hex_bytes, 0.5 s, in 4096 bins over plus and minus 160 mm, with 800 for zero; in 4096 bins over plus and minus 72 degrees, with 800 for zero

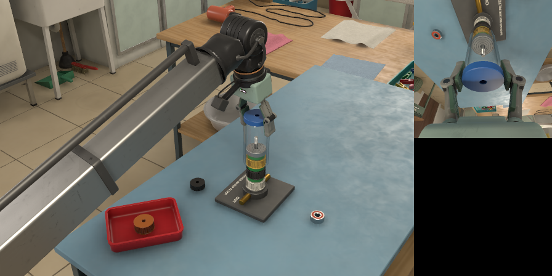R 91 582 959, 15 98 15, -70 0 72, 58. Base. Camera 788, -2 54 84, 100 4 0

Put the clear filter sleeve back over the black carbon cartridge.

85D8069A08008008007E9800800800
